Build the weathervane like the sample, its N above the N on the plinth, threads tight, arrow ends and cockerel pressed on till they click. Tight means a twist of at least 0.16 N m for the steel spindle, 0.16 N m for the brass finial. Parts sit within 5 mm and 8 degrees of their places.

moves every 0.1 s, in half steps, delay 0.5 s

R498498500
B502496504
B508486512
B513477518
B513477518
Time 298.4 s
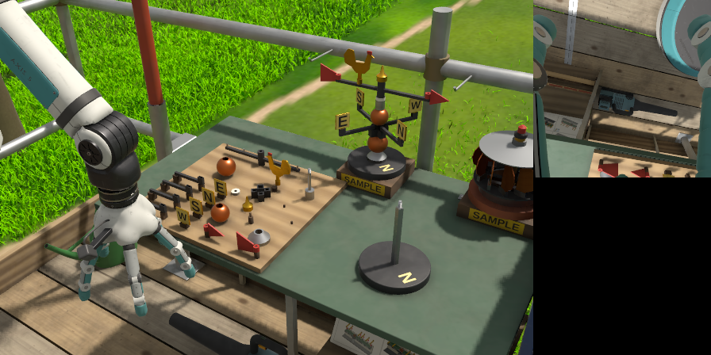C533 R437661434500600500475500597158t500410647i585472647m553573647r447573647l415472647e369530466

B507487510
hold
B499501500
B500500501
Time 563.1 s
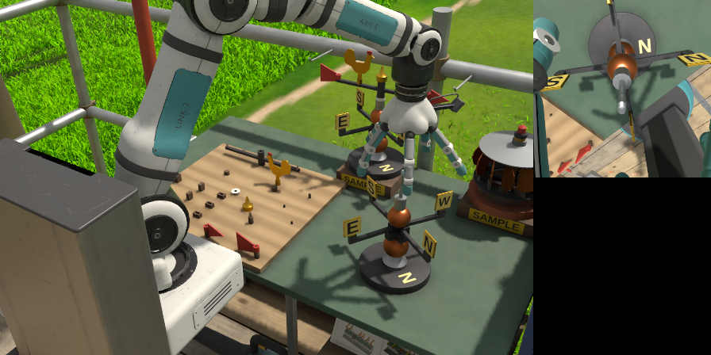C533 R561654498500600500432500427158t500411647i611464631m552572647r447572647l394466635e478552451

R491492506500492500500t500511500m494492500r506492500
R482496512500486500500t500508500m494492500r506492500
R470500521500476500500t500506500m494492500r506492500
R461504530500468500500t500504500m494491500r506492500
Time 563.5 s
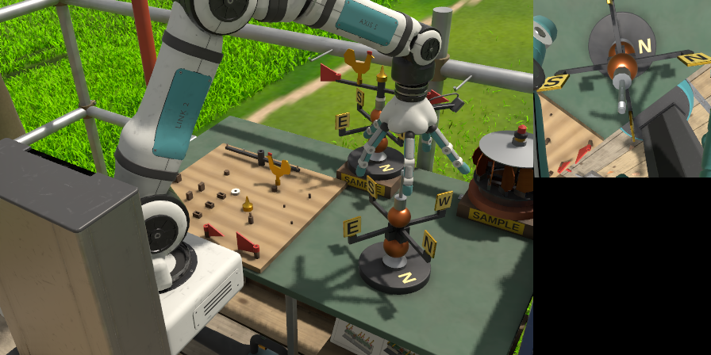C533 R561653498500600500432500427158t500414647i611464631m551571647r448571647l388464629e477552451

R453508538500462500500t500505500m494491500r506492500
R446512544500456500500t500506500m494491500r506492500
R441516549502452500500t500507500m493491500r506492500
R439518551502452500500t500507500m493491500r506491500
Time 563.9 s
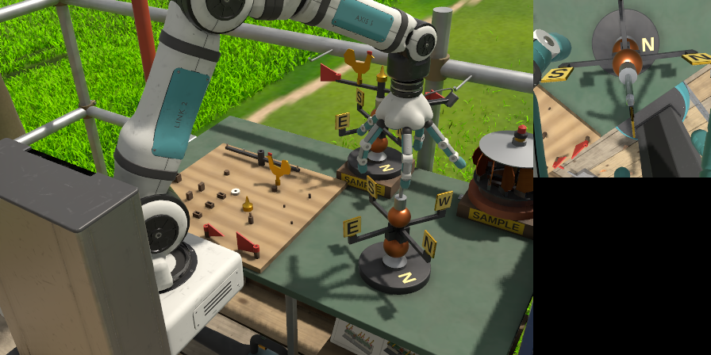C533 R559652500500600500438500422136t500425647i611464631m545562647r455562647l388464629e476552451

R439518549500456500500t500508500m493491500r506491500
R439520549500456500500t500508500m493491500r507491500
R439522549500458502500t500508500m493491500r507491500
R441522549502460502500t500508500m493491500r507491500
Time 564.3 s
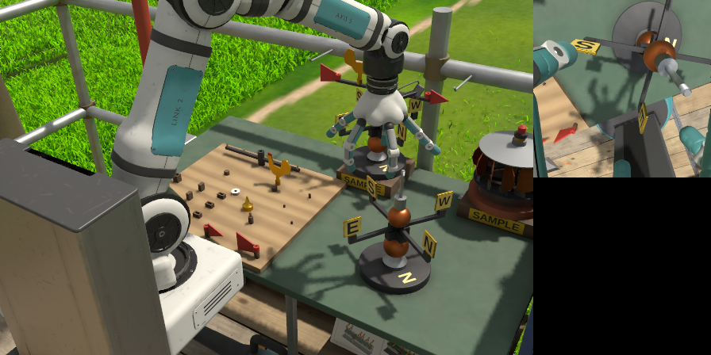C533 R546655510500600500469500405112t500433647i611464631m537550647r463551647l388464629e471550453

R440524547502462500500t500509500m493490500r507490500
R440524547500462500500t500510500m493490500r507490500
R443524549500464502500t500510500m493490500r507490500
R443526549502466502500t500511500m493490500r507490500
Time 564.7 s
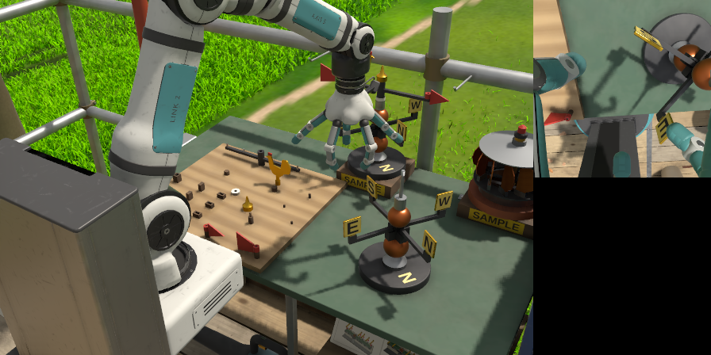C533 R535659520500600499498499400091t500442647i611464631m529540647r470542647l388464629e468550456

R443526549502470500500t500511499m496495499r504495499
R442526547500472500500t500511500m497496499r504495499
R442530547500474502500t500511500
R442530547502476502500t500501500m499498500
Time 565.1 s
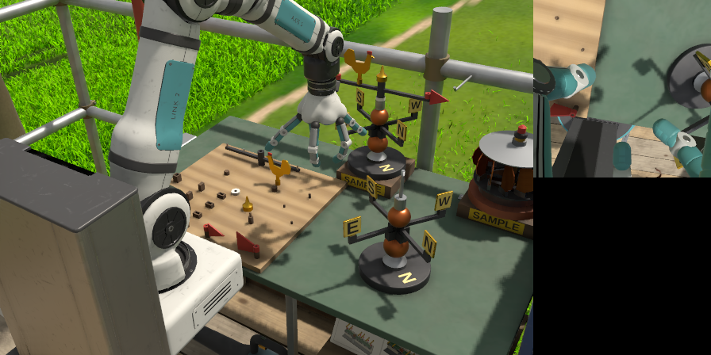C533 R520665533500600499530499405061t500455647i611464631m520528647r479529647l388464629e466551462

R444530546502478500500t500503498i500499500m497496498r503495498l502500502
R444532546500482500500t500503500i502499498m500500501r500499500l500499500
R444536544500486502500t500502500m500499500r500499500
R446536544502490502500t500504499i499500500m498497499r502498499l502501502
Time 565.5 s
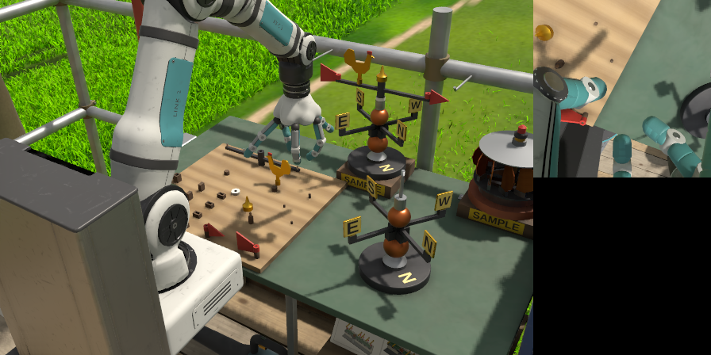C533 R507671544500600499551499414041t500468647i611464631m516522646r484522647l388464629e464553468

R448536543t500500501i500500499m501501500r499501500l499500500
R448538543t500500501i501500499m500501500r500501500
R448542543500500500500t500503499i500500501m499499499r501498499l501501501
R449546541t500502500i501500499m501501501r499501501l500500499
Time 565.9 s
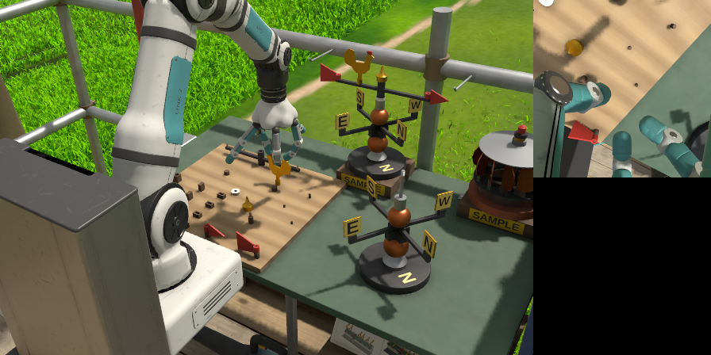C533 R494679554500600499562499422036t500472646i612463630m515520647r485520646l388463629e462557476

R453548538
R456550536i501500499l496499496
R461552530i504499496l496499496
R466552525i504499496m500501500
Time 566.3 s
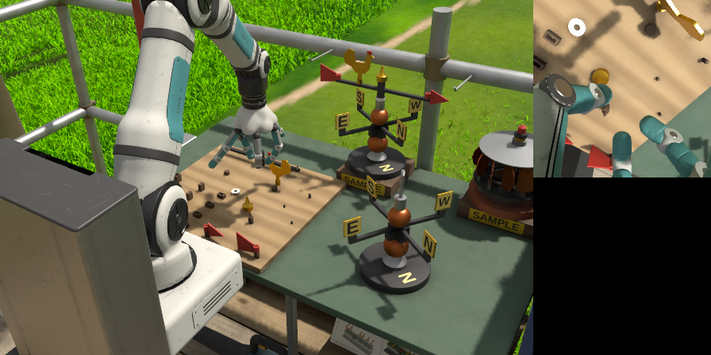C533 R484686563500600500564500423035t500472647i613463629m514520646r485520646l388463630e460561483

R475548517
R484542511
R491536506i504498496
R495530503
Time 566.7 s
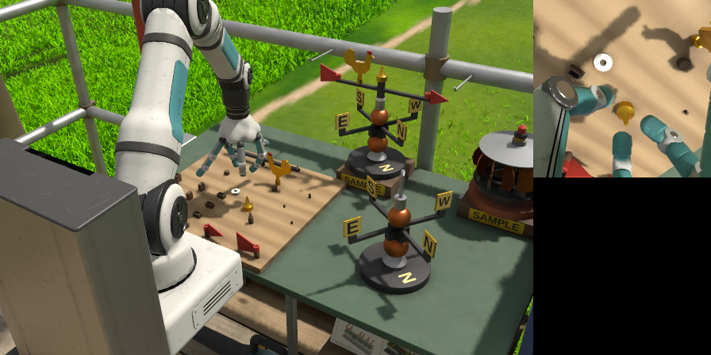C533 R473699573500600499564499423035t500474647i610464632m515520647r485520646l390465632e456570495

R498520500i503499497
R500512498i501500499
hold
hold
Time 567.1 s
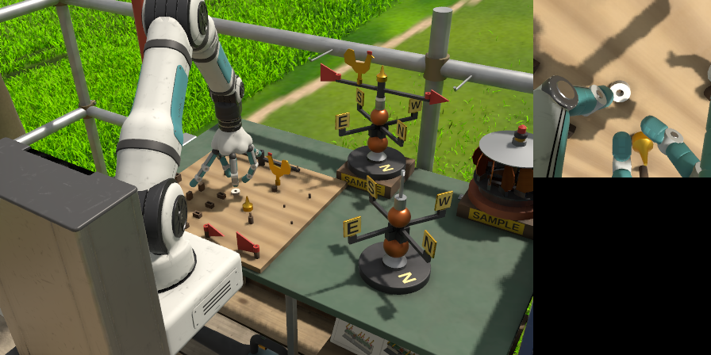C533 R469708576500600499564499423036t500474647i610465632m515521647r485520647l390465632e455575500

hold
hold
hold
R501498496
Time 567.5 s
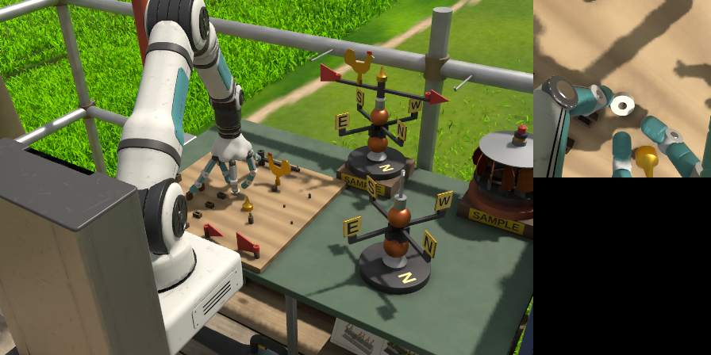C533 R468712576500600500564500423036t500474647i612464630m515521647r485521647l390465632e455579503

hold
R502498498
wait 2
R501512496
R501524496
R500524498
R500518498
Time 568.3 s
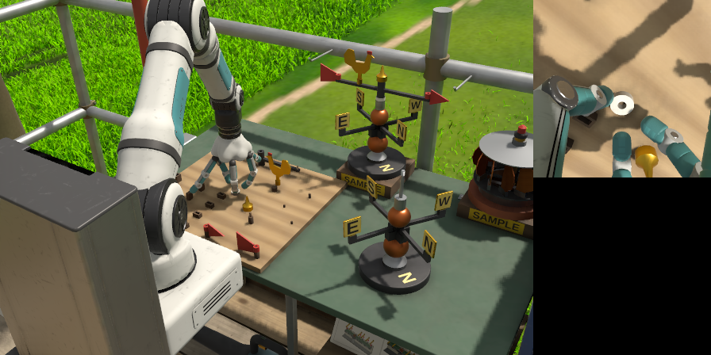C533 R469712576500600500564500423036t500474647i612464631m515521647r485521647l390465632e456578502

R499510496
hold
hold
Rt500503500m498497500r502497500l497499497
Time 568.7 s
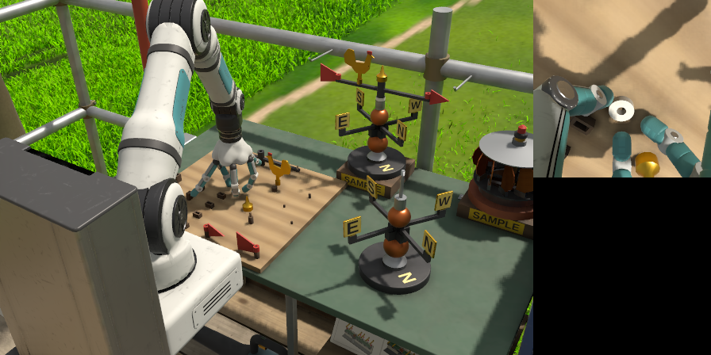C533 R469716576500600500564500423036t500474647i612464631m515521647r485521647l390465632e456581504

Rt500505500m497496500r503496500
hold
Rt500505500m497495500r503496500
Rt500505500m497495500r503496500
Rt500505500m497495500r503496500
Rt500505500m497495500r503496500
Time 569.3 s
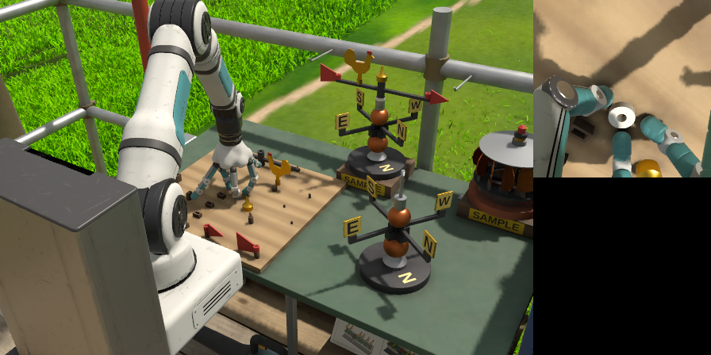C533 R469717576500600500564500423034t500475647i611464631m514521647r485520647l390465632e456581505

Rt500499500m496495500r501500500
Rt500502498i501499499m498497498r502497498
Rt500506496i499500501m497495496r504495496l499500499
Rt500508496i496501504l502501502
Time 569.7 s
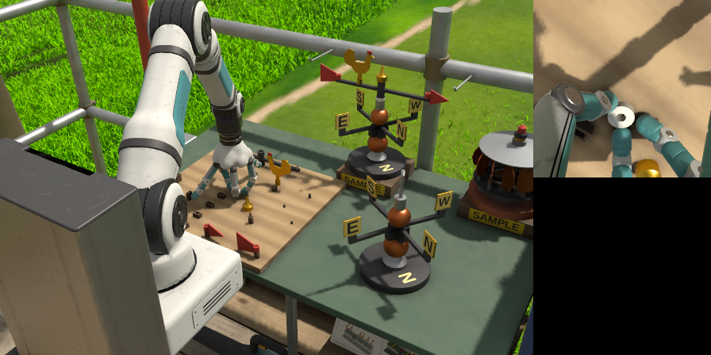C533 R469717576500600500564500423023t500482647i611464631m512516647r489515647l390465632e456581505

Rt500507497i494502505r503496498l504501504
Rt500506498i493502506l504501503
Ri494502505m497496498l504501503
Ri495502504l504501503
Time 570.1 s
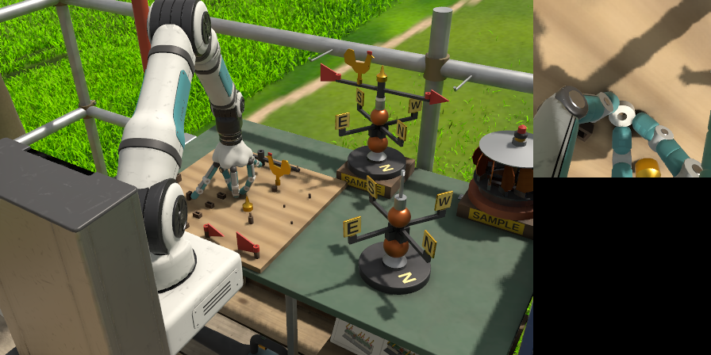C533 R469717576500600500564499423020t500482647i611464631m510514648r489514647l390465632e456581505

R501492496i498501502l505501503
R501476496
R503448495
R506420491l504502502
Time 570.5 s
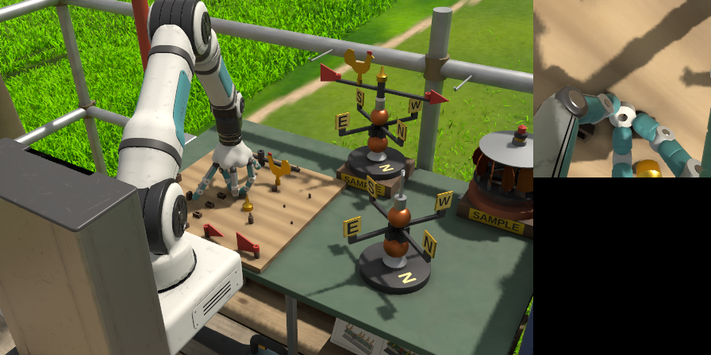C533 R469717576500600500564500423018t500483646i606466636m511514646r490514647l395466636e456581505

R519398482l505502503
R534392468500498500500
R550394455
R560404445500498500500
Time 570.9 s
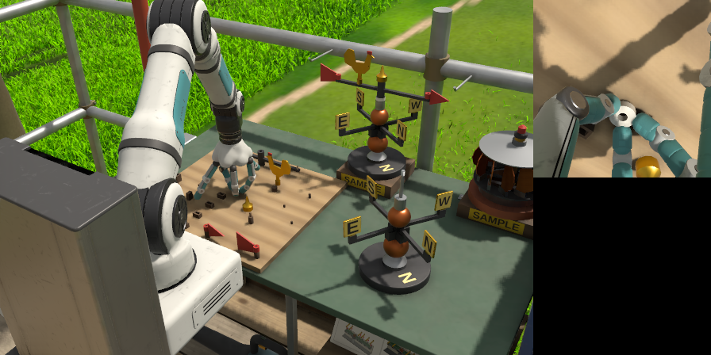C533 R469714576500600500564500423018t500483647i602467639m511514647r490514647l401467640e456578502

R569414437500496500500
R576424431
R581432428498498500500
R585440425498498500500
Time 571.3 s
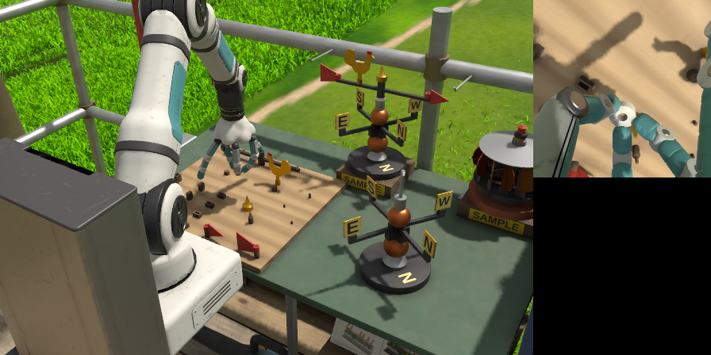C533 R474692572500600500565500424018t500483647i601467639m511514647r490514647l405469642e457565489

R586446423498496500500
R588450421
R590454420500496498500
R590458420500496498500
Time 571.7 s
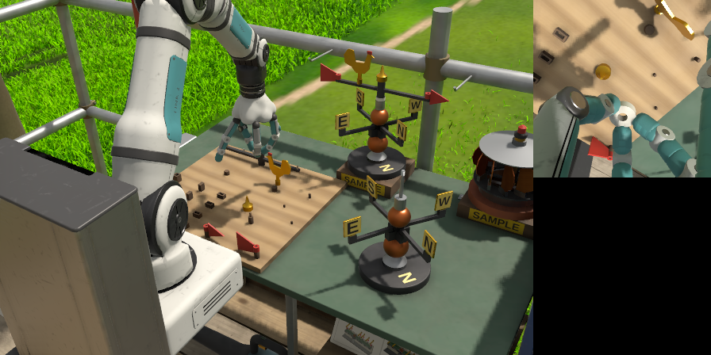C533 R490674558500600501566501425018t500483647i601467639m511514647r490514647l406469643e460555474

R591464418498496498500
R591466418
R593470417500496500500
R593472417500496500500
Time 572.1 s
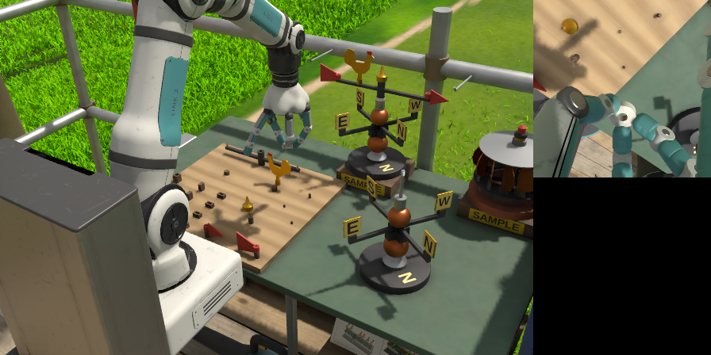C533 R506664544499600500568501426018t500483647i601467639m511514647r490514647l406469643e462552465

R593474417i501500499m496497498r502495497l501500500
R589480418498498498500
R583484426500496498500
R573490436
